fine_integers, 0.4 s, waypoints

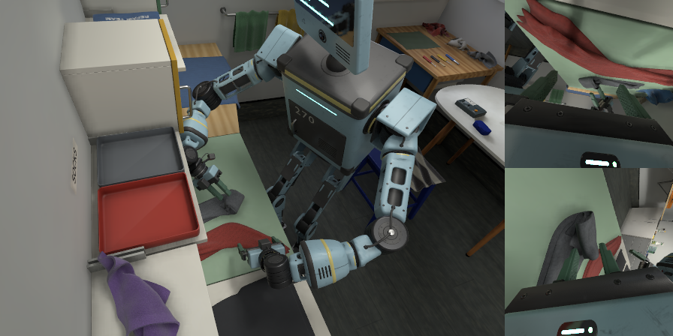R 445 -105 55, -30 71 -63, -40 51 76, 38. L 502 134 79, -36 -66 -67, 88 -48 0, 110. Base. Camera 910 406 1012, -51 -42 -75, -72 69 10
44488,-10536,5525,7831,-26422,-12967,3778,50159,13434,7904,21812,12970,-9766,11000,0,0,0

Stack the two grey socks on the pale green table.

42568,-9596,6452,7753,-29437,-11389,4578,50158,13437,7885,21817,12975,-9767,11000,-2,0,0
